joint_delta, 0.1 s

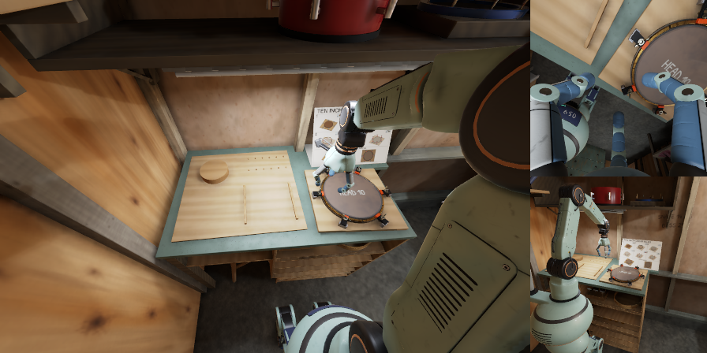R joints 8 10 110 2 53 77, 415 -60 219, -1 0 -100, 6 -100 0, 69, tips 0 -43 147, 37 21 147, -37 21 147. Torso joints 281. Base. Head -5 50. Camera 49 203 707, 64 -6 -77, -9 -100 0

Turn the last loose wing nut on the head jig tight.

done
